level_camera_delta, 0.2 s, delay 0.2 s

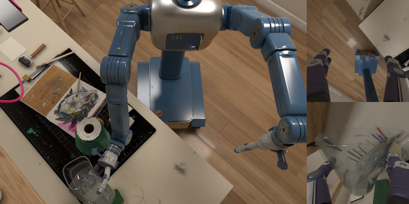R -229 974 56, -41 -9 -91, -59 78 19, 108, tips 0 -61 147, 12 66 147, -12 63 147. L 369 814 169, 0 100 -1, -100 0 -1, 126, tips 0 75 145, 12 -74 147, -12 -74 147. Camera 1896, 0 92 39, 100 0 0

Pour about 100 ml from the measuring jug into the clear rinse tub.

R497499504489500489485t500534500i500478504m500467501 L500500501
